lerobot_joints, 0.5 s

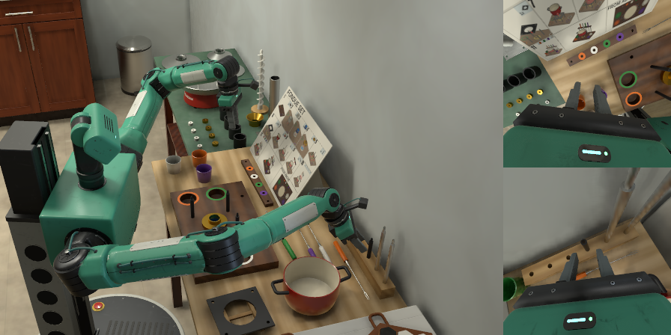R joints 110 9 -113 60 -92 57 -127, 844 -27 99, 61 4 -79, 6 -100 0, 36. L joints 150 77 -116 112 112 -108 21, 435 442 217, 13 -4 -99, -26 -97 0, 26. Torso joints 389. Base. Camera 552 -1348 1309, -2 81 -58, 100 4 2
{"right_j1.pos": 110.2, "right_j2.pos": 8.5, "right_j3.pos": -113.2, "right_j4.pos": 60.5, "right_j5.pos": -92.2, "right_j6.pos": 57.4, "right_j7.pos": -127.1, "right_grip.pos": 33, "left_j1.pos": 150.4, "left_j2.pos": 76.9, "left_j3.pos": -116.1, "left_j4.pos": 111.8, "left_j5.pos": 112.0, "left_j6.pos": -108.2, "left_j7.pos": 21.3, "left_grip.pos": 24, "t1.pos": 389.0, "forward.pos": 0.0, "left.pos": 0.0, "turn_left.pos": 0.0}

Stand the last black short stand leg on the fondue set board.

{"right_j1.pos": 106.4, "right_j2.pos": 4.8, "right_j3.pos": -112.2, "right_j4.pos": 50.5, "right_j5.pos": -90.8, "right_j6.pos": 56.5, "right_j7.pos": -133.1, "right_grip.pos": 33, "left_j1.pos": 150.4, "left_j2.pos": 76.9, "left_j3.pos": -116.1, "left_j4.pos": 111.9, "left_j5.pos": 112.0, "left_j6.pos": -108.2, "left_j7.pos": 21.4, "left_grip.pos": 24, "t1.pos": 389.0, "forward.pos": 0.1, "left.pos": 0.0, "turn_left.pos": 0.0}
